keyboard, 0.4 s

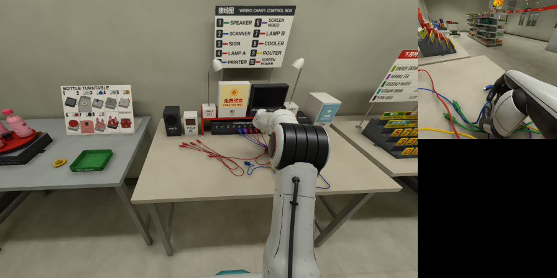R 451 587 659, 36 86 36, 71 0 -70, 4, tips 25 49 154, 25 86 156, 9 61 105, -14 57 93, -31 55 84. Base. Head -3 37. Camera 622, 0 60 80, 100 0 0

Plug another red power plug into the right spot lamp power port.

> d2 f10 w29 e5
